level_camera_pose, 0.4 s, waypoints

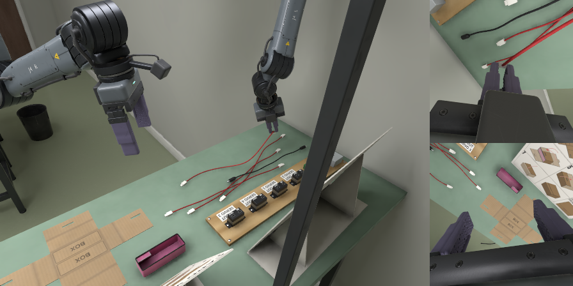R -150 337 480, 16 99 -5, -3 -5 -100, 94. L 222 582 880, 30 93 22, -95 30 1, 11. Base. Camera 708, 1 60 80, 100 -2 0
R462584370516599495497495400094 L556645470530593522405530501011 B500500500

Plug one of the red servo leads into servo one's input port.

L555644447526596492408522468000
